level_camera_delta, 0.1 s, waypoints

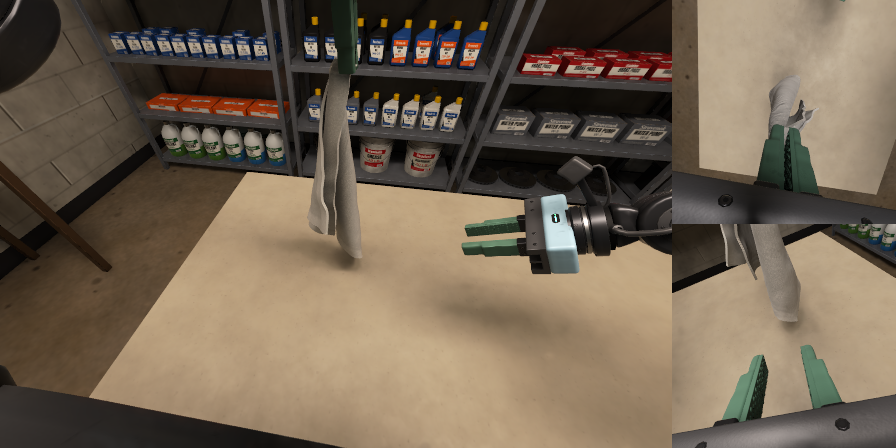R 222 321 278, -76 55 36, 43 0 90, 34. L 15 91 369, 10 99 5, -26 8 -96, 3. Base. Head 8 46. Camera 1342, 0 72 70, 100 0 0

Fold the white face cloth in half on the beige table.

R501500500499500499500 L499502500500501500502 B500500500 E500501
